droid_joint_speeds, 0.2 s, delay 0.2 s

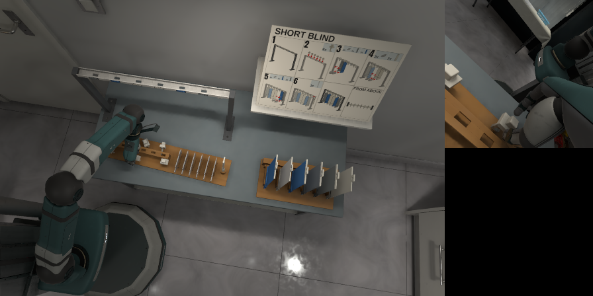R joints -73 42 79 96 168, 203 441 74, -13 1 -99, -13 -99 0, 15, tips 15 26 125, 15 68 126, 6 43 75. Torso joints 474. Base. Camera 592 179 1316, -2 27 -96, 99 13 1

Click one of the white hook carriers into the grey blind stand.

[0.00, 0.00, 0.00, 0.00, 0.00, 0.95, 0.000, 0.005, 0.000, 0.000, -0.010, 0.001, 0.000, 0.000, 0.000, 0.000, 0.000, 0.000, 0.00]
